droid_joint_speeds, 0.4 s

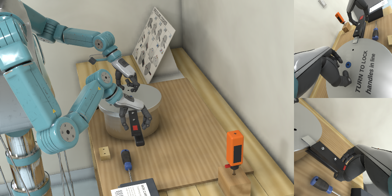R joints 14 27 -46 116 -5 -87 62, 394 -157 157, 0 0 -100, 98 -22 0, 45, tips 16 16 125, 21 76 126, 5 77 125. L joints 39 34 -59 97 49 -53 -1, 446 95 165, 0 0 -100, -62 79 0, 18, tips 17 -24 106, 17 -70 107, 6 -43 74. Torso joints 479. Base. Camera 34 -1503 994, 26 85 -46, 94 -33 -7

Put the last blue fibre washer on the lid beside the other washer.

[0.00, 0.00, 0.00, 0.00, 0.00, 0.00, 0.00, 0.68, -0.001, 0.012, 0.000, 0.000, -0.019, 0.000, -0.002, -0.014, 0.000, -0.21, 0.61, 0.13, 0.33, 0.34, 0.21, -0.24, 0.79, 0.000, 0.003, 0.000, 0.000, -0.002, 0.000, 0.000, 0.000, 0.000, 0.000, 0.000, 0.000, 0.000]
